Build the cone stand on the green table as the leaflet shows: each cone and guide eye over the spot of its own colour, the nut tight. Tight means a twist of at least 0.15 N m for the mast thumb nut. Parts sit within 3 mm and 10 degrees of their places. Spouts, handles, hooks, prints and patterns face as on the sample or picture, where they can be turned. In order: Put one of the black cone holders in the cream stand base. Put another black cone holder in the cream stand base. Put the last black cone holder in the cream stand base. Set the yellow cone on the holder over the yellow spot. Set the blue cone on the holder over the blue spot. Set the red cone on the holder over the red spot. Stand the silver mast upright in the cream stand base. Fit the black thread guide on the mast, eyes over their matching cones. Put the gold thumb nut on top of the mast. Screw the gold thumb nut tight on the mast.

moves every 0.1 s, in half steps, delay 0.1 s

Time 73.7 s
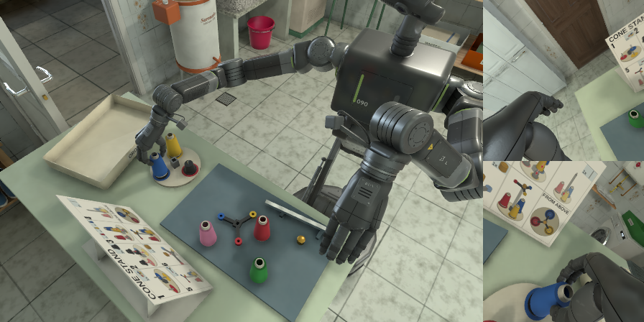C551 R423712420500600500424500435032t515523624i524569625m506569625r489542556l478541551e490679495 L545642319500600500556500583096t515512623i521394624m504394625r487393622l472396602e621642348

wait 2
Rt501511498i499494499m500495498
Rt500501500i500500501m500499500
Rt500499500i500501500m500501500
R503494500t500499500i500502500m500502500
R503468500t500498500m500502500
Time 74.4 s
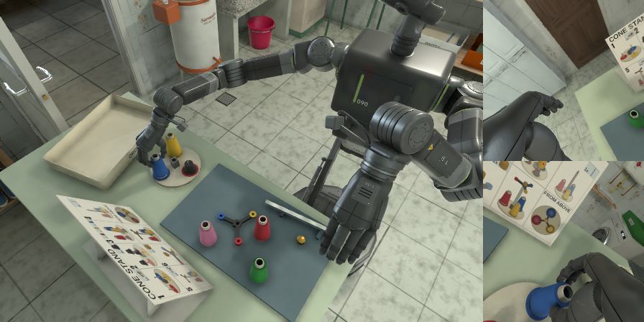C551 R423713420500600500424500435035t515521625i524570626m506570626r489542556l478541551e490679495 L545642319500600500556500583096t515512623i521394624m504394625r487393622l472396602e621642348

R507438497t500498500i500503500m500503500
R527416485499494502500t500493500i500507500m500508500r500499502l500499501
R554418467500488500500t500495500i500507500r500498506l501498505
R579436450500484500500l500499504
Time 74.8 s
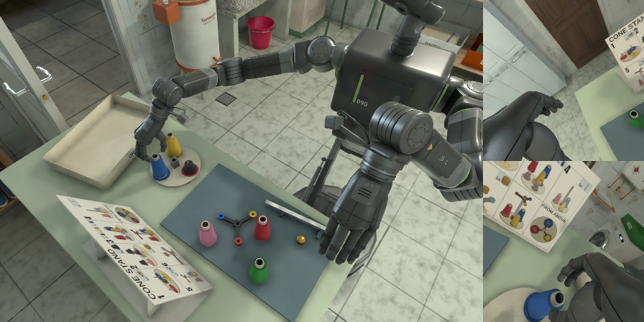C551 R424704419500600500425500434042t515518625i524574626m506575626r490542557l478541551e489676494 L545642319500600500556500583096t515512623i521394624m504394625r487393622l472396602e621642348

R593456440500480500500
R600474438500478500500r500500502l500500502
R602478434501478498500r500500502
R602482434501478498500
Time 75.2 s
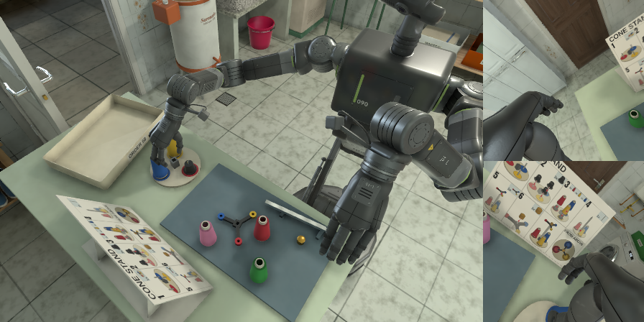C551 R444694406499600500436500423050t515514624i524579626m506580626r490540563l478540556e489676491 L545642319500600500556500583096t515512623i521394624m504394625r487393622l472396602e621642348

R600486433500478500500r500500502l501500502
R602490434498478499500r500500502
R603494433498478499500e503510453
R602496434500478500500l500500501
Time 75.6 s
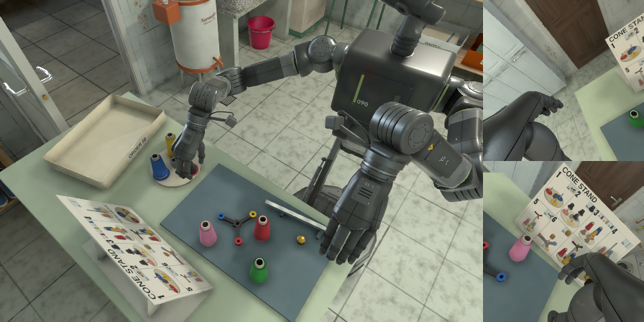C551 R461692394500600500447500415050t515514624i524579626m506580626r490540565l479540558e489679483 L545642319500600500556500583096t515512623i521394624m504394625r487393622l472396602e620642348

R602500434500476500500
R602502434500476500500
R602506434500478500500
R602508434500478500500
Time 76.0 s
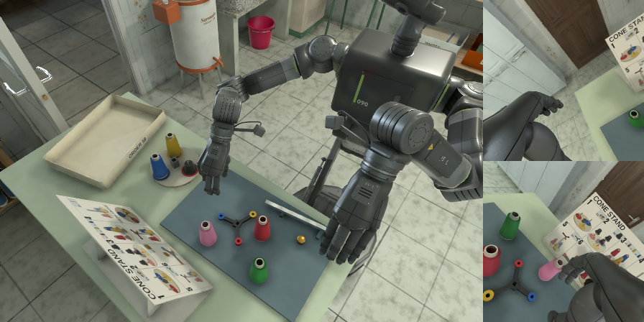C551 R484692379499600500463500407050t515514624i524579626m506580626r490540566l478540559e491681472 L545642319500600500556500583096t515512623i521394624m504394625r487393622l472396602e620642348

R602514434498478499500
R599522435498478499500
R594530439500480500500
R576538451500484500500
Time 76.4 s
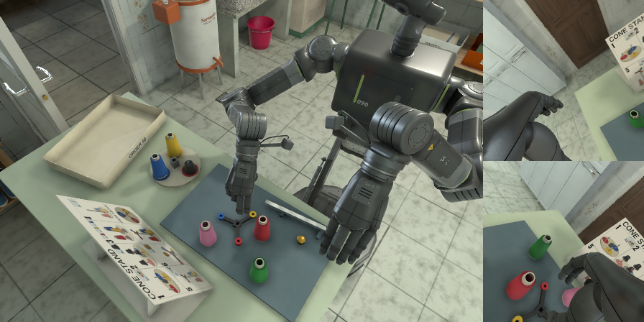C551 R504696366500600500477500403050t515514624i524579626m506580626r490540566l478540559e495685459 L545642319500600500556500583096t515512623i521394624m504394625r487393622l472396602e620642348

R554544467500488500500
R529532483
hold
hold
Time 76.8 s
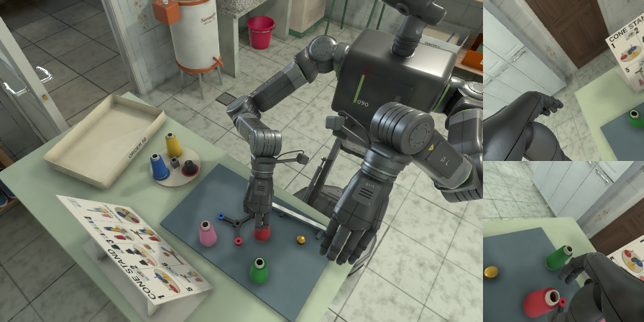C551 R513703359500600501484500401050t515514624i524579626m506580626r490540566l478540559e500689452 L545642319500600500556500583096t515512623i521394624m504394625r487393622l472396602e620642348

hold
hold
R502518501
R502538501
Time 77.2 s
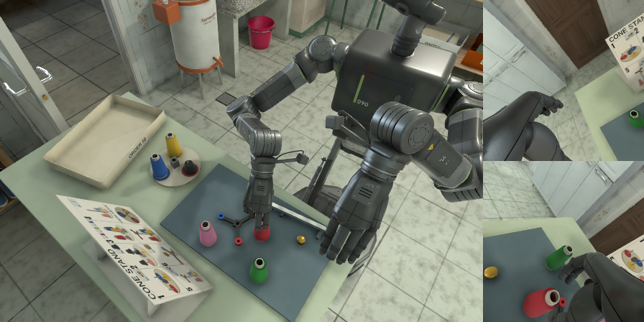C551 R513703360500600500484500401050t515514624i524579626m506580626r490540566l478540559e500689452 L545642319500600500556500583096t515512623i521394624m504394625r487393622l472396602e620642348

R503548502
R503542502
R502530501
R502518501
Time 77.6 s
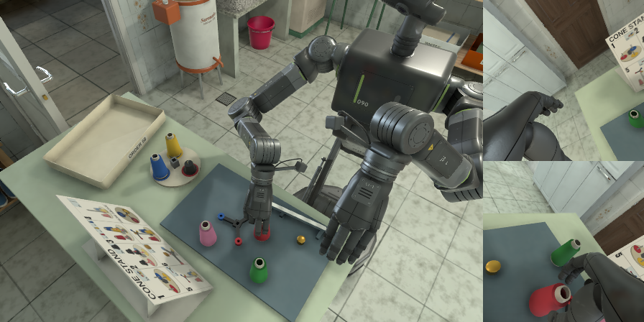C551 R513713360500600500484500401050t515514624i524579626m506580626r490540566l478540559e501693454 L545642319500600500556500583096t515512623i521394624m504394625r487393622l472396602e620642348

hold
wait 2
R502498501t500503500i500497500m500497500
Rt500505500i500495500m500495500
Rt500505500i500495500m500495500
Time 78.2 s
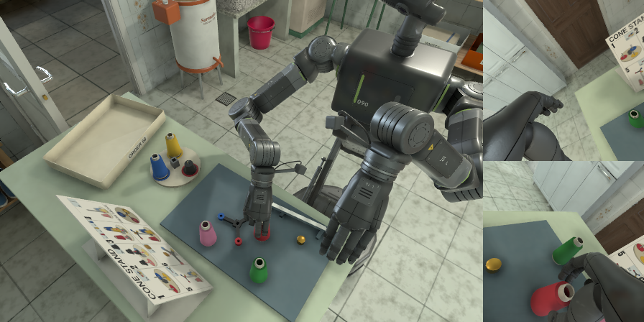C551 R513714360500600500484500401049t515515624i524578626m506579626r490540566l478540559e501694455 L545642319500600500556500583096t515512623i521394624m504394625r487393622l472396602e620642348

Rt500505500i500494500m500495500
Rt500504500i500494500m500495500
Rt500504500i500494500m500495500
Rt500499500i500499500m500494500
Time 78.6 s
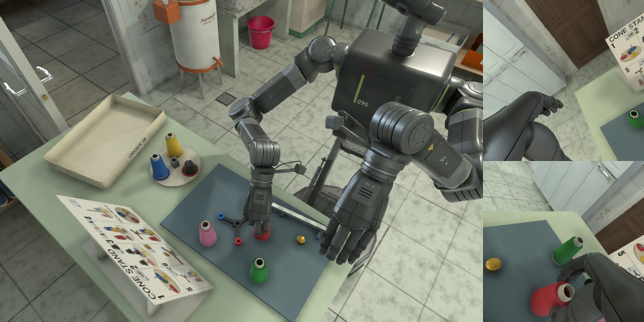C551 R513714360500600500484500401037t515520625i524571626m506572626r490540566l478540559e501694455 L545642319500600500556500583096t515512623i521394624m504394625r487393622l472396602e620642348

R502494501t500501500i500498500m500499500
R502480501t501510498i499495498m500497498r500500499
R499464504t501518496i499491498m500495497r500500497l501500497
R482444522t501515497i499493498
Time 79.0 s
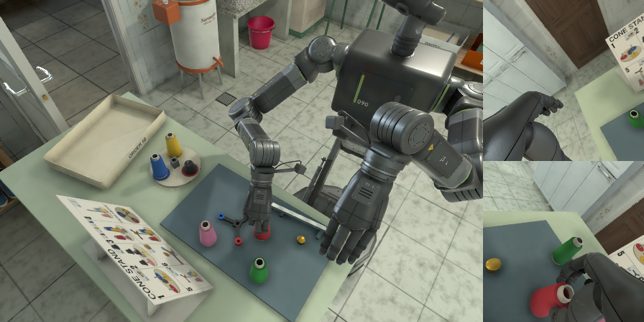C551 R513713360500600500484500401035t515520625i524569626m506570626r490540566l478540559e501693455 L545642319500600500556500583096t515512623i521394624m504394625r487393622l472396602e620642348

R460434543t501516496i499492498m500494498r500500497
R441438564i499491498m500493498r500500497l501501498
R430448576t502517496m500492498l501501498
R421458582t502519495i498489497m500491497r500500497l500500498e466468581
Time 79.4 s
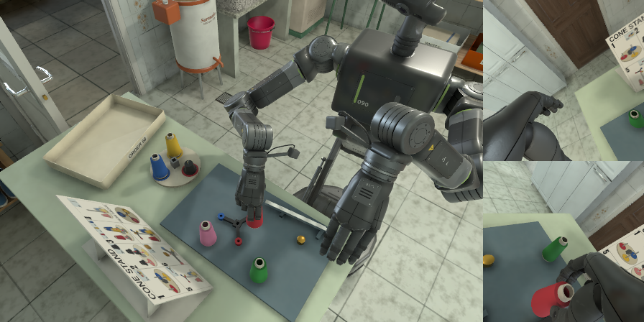C551 R508704365500600500484500401033t515522624i524569625m506570625r490540562l479540556e497688460 L546642319500600500556500583096t515512623i521394624m504394625r487393622l472396602e620642348

R420466583t502521495i498488497m499490497r500501497l500500498
R420470583l500500498
R422474584r500501498l500501498
R422478584m500491497r500501498l500501498
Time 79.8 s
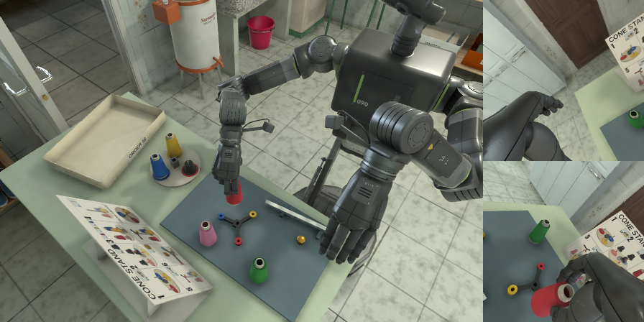C551 R489695383500600500484500401032t515522624i524569625m506569625r490541558l479540553e491682477 L545642319500600500556500583096t515512623i521394624m504394625r487393622l472396602e620642348

R422480584
R419484585
R419488585r500501499
R419492585
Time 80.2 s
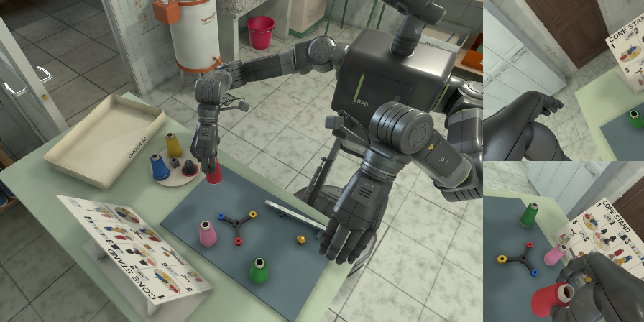C551 R473692400500600500484500401032t515522624i524569625m506569625r490542557l478541551e489677493 L545642319500600500556500583096t515512623i521394624m504394625r487393622l472396602e620642348

R422498584
R423508583
R427522576
R451536553
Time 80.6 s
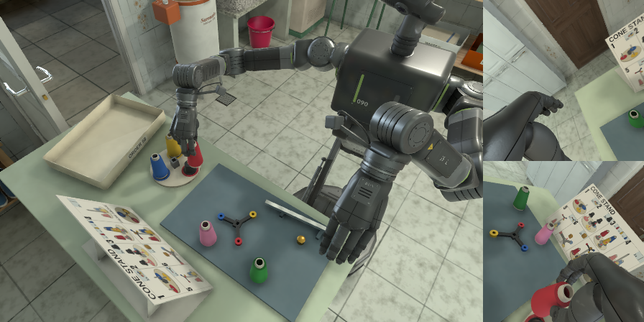C551 R456692417500600500484500401032t515522624i524569625m506569625r490542556l478541551e491672505 L545642319500600500556500583096t515512623i521394624m504394625r487393622l472396602e621642348

R476542527
R496528509
R500510503
hold
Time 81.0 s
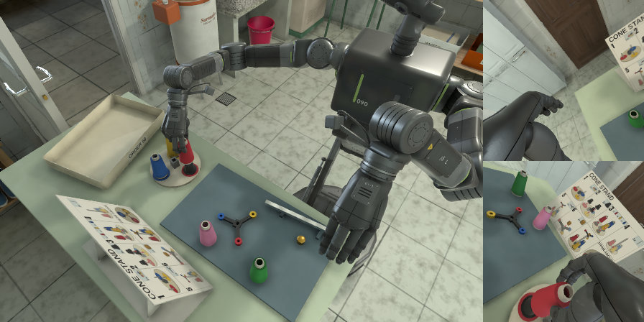C551 R449699425500600500484500401032t515522624i524569625m506569625r490542556l478541551e492671510 L545642319500600500556500583096t515512623i521394624m504394625r487393622l472396602e621642348

hold
hold
R503502500500500497500
R504510498
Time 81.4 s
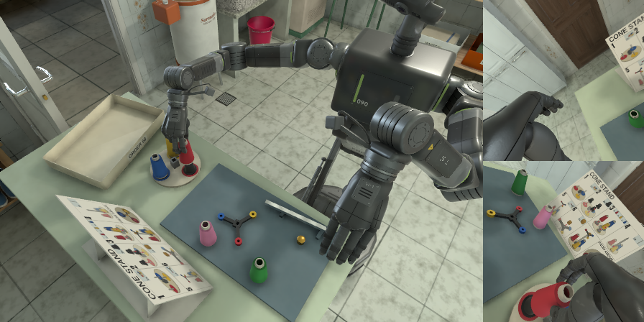C551 R449700425500600500484500401032t515522624i524569625m506569625r490542556l478541551e492671511 L545642319500600500556500583096t515512623i521394624m504394625r487393622l472396602e621642348

R504518498500500497500
R504524501
R504534501
R504544501
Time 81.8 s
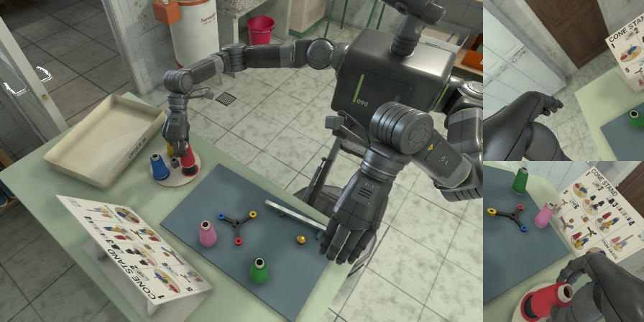C551 R449704425502600500484500401032t515522624i524569625m506569625r490542556l478541551e493672511 L545642319500600500556500583096t515512623i521394624m504394625r487393622l472396602e621642348

R503546500
R502538501
R502520501
hold
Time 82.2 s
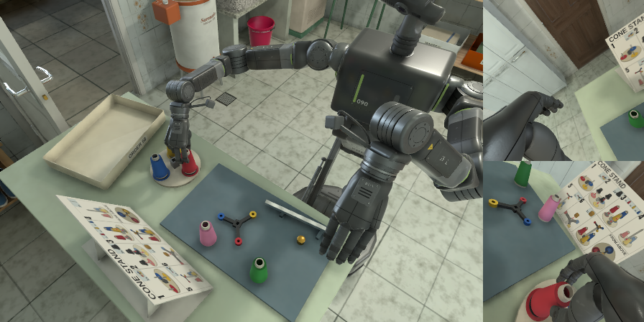C551 R449712424502600500484500401032t515522624i524569625m506569625r490542556l478541551e494675511 L545642319500600500556500583096t515512623i521394624m504394625r487393622l472396602e621642348

hold
R504498501t501516496i499491498m500493498
Rt500506499i500497499m500498499
Rt500499500i500501500m500501500
R502492501t500499500i500501500m500501500
R502468501t500498500i500502500m500502500
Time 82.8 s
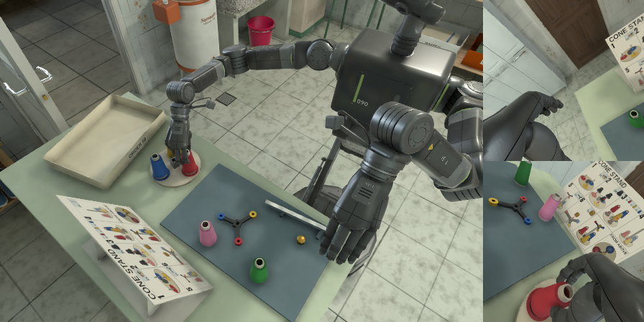C551 R449713424502600500484500401033t514521624i525569625m506570625r490542556l478541551e494675511 L545642319500600500556500583096t515512623i521394624m504394625r487393622l472396602e621642348

R506442499t500498500i500502500m500502500
R528424488499502502500t500495500i500507500m500506500r500499501l500499501
R555426473500504503500t501497500i499506500r500497503l501498503
R580446458502508504500r500498506l501498505
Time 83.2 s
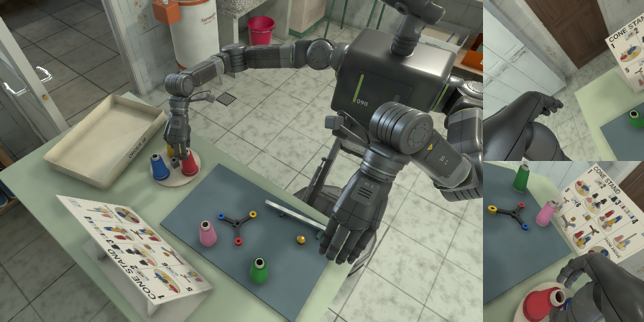C551 R449706424502600500484500401039t514519624i525572625m506572625r490542556l478541551e493672511 L545642319500600500556500583096t515512623i521394624m504394625r487393622l472396602e621642348

R594470449501510506500t501505500i499496500m500497500r500499509l501499507
R602490444501510506500t500506500i500495500m500495500
R603496443499510504500i500495500
R605502444499510504500t500504500i500495500m500495500l500500501
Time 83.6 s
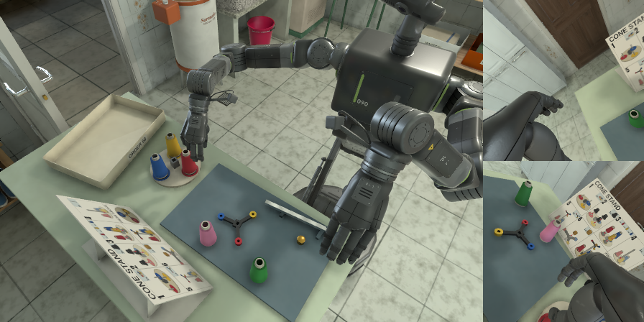C551 R467697414498600501477500403039t515520624i523573625m506574625r490540565l479539558e492672509 L545642319500600500556500583096t515512623i521394624m504394625r487393622l472396602e621642348

R605506444501510506500t500504500i500496500
R605508444501510506500t500499500i500499500m501500500
R602510444501510506500t500506499i500497499m500497499r500500499
R602514444501510506500t500501500i500499500m500499500r500501500
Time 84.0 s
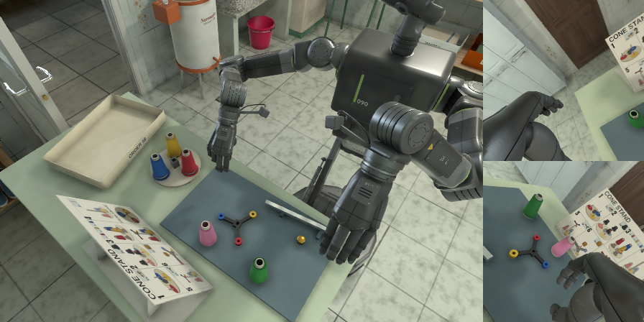C551 R488699403494600502471500404030t515524624i524569625m506569625r490540566l479539559e491680498 L545642319500600500556500583096t515512623i521394624m504394625r487393622l472396602e620642348

R602516444501510506500t500505499i500498499m500498499r500500499
R604518446501510506500t501511498i499494499m500495499r500500497l500500498
R603520447501512506500t500501500i500499500m500499500r499500500l501500500
R601524446501510506500t500505499i500498500m500497500r500500499l500500499
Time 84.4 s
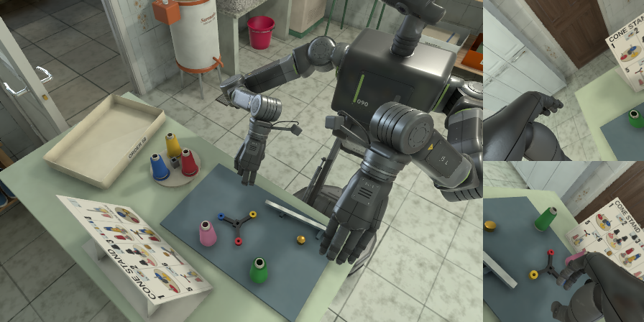C551 R508702392490599503464499407022t516530623i523566624m506567624r490540565l479539559e494689478 L545642319500600500556500583096t515512623i521394624m504394625r487393622l472396602e620642348

R599526445501510506500t499493501i501504501m500503501r500500502l500500501
R601530446501510506500
R597534448500510507500
R596542450500510507500t500498501e557524415
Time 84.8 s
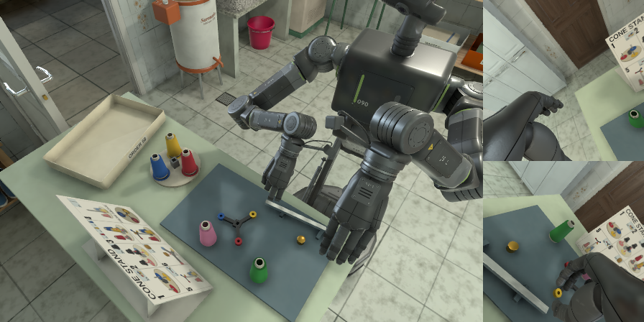C551 R525707382487599504458498409022t515529623i524566625m506566625r490540565l479539559e502696457 L545642319500600500556500583096t515512623i521394624m504394625r487393622l472396602e620642348

R589548452501508506500
R571552462500506503500
R549550475500504503500
R524534490
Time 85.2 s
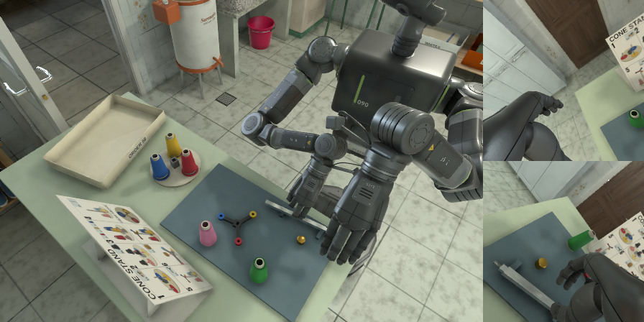C551 R543716372483598506452497412027t515526624i524568625m506568625r490540566l479539559e514701442 L546642319500600500556500583096t515512623i521394624m504394625r487393622l472396602e620642348

R508514499
R500500503498500499500
hold
hold
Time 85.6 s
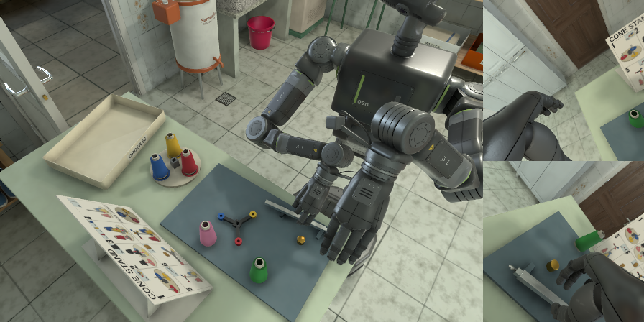C551 R547722370482598506451497413027t515526625i524568625m506568625r490540566l479539559e516703441 L546642319500600500556500583096t515512623i521394624m504394625r487393622l472396602e620642348

hold
hold
R499498502
hold
hold
